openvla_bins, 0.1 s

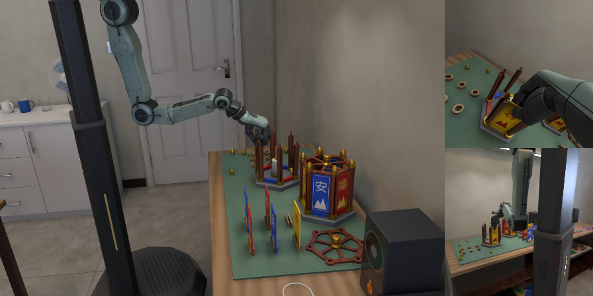R 158 -22 1561, 15 87 46, 99 -16 -3, 2, tips 20 43 148, 32 64 150, 9 64 150, -14 51 67. Base. Camera 774, -7 -92 -38

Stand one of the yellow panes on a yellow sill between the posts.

128 128 128 128 128 128 6 128 126 128 128 129 128 128 129 128 128 128 128 128 128 128
